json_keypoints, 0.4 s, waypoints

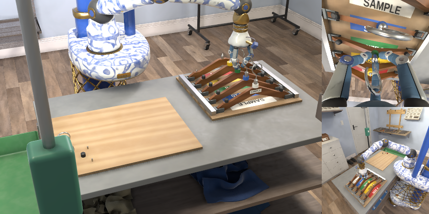R 382 484 125, 1 0 -100, -32 -95 -1, 21, tips 0 -19 146, 16 9 146, -16 10 146. Base. Camera 1873 -360 921, -82 28 -51, 33 94 -2
{"arm": {"points": [381.2, 483.9, 244.8, 388.8, 503.6, 125.0, 375.8, 464.9, 124.7], "thumb": [0.0, -18.7, 146.5], "index": [15.7, 8.9, 146.4], "middle": [-15.7, 9.5, 146.2]}, "base": [0.0, 0.0, 0.000]}

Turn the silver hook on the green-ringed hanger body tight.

{"arm": {"points": [381.9, 483.2, 244.3, 387.9, 499.6, 124.4, 377.8, 467.5, 124.2], "thumb": [0.0, -13.7, 146.5], "index": [11.7, 6.9, 146.4], "middle": [-12.7, 7.5, 146.2]}, "base": [-0.1, 0.1, 0.000]}
